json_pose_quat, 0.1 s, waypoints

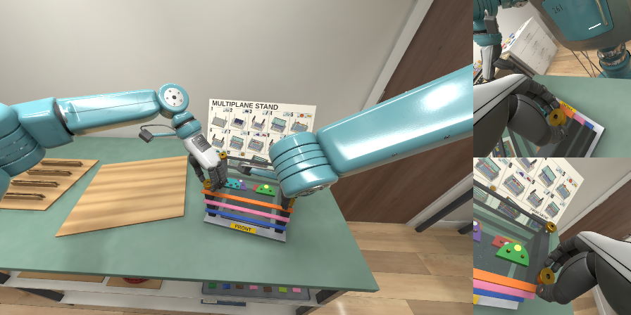R 432 -108 168, 0 0 -100, 85 -53 0, 32, tips 15 23 124, 24 70 126, 6 70 125. L 471 106 167, 0 1 -100, 53 85 0, 30, tips 15 -24 124, 24 -70 126, 7 -70 126. Base. Head 4 39. Camera 172 6 506, 77 6 -64, 7 -100 0
{"right": {"position": [0.432, -0.108, 0.168], "rotation": [0.001, 0.874, 0.486, 0.000], "gripper": 0.032, "thumb": [0.015, 0.023, 0.124], "index": [0.024, 0.070, 0.126], "middle": [0.006, 0.070, 0.125]}, "left": {"position": [0.471, 0.106, 0.167], "rotation": [0.001, -0.278, -0.961, -0.003], "gripper": 0.030, "thumb": [0.015, -0.024, 0.124], "index": [0.024, -0.070, 0.126], "middle": [0.007, -0.070, 0.126]}, "base": [0.000, 0.000, 0.000], "head": [0.072, 0.688]}

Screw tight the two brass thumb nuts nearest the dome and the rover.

{"right": {"position": [0.432, -0.108, 0.169], "rotation": [0.001, 0.679, 0.734, 0.000], "thumb": [0.014, 0.022, 0.125], "index": [0.024, 0.069, 0.126]}, "left": {"position": [0.471, 0.106, 0.168], "rotation": [-0.001, 0.037, -0.999, 0.001], "gripper": 0.031, "thumb": [0.015, -0.025, 0.124], "index": [0.025, -0.070, 0.126], "middle": [0.007, -0.068, 0.126]}, "head": [0.086, 0.694]}
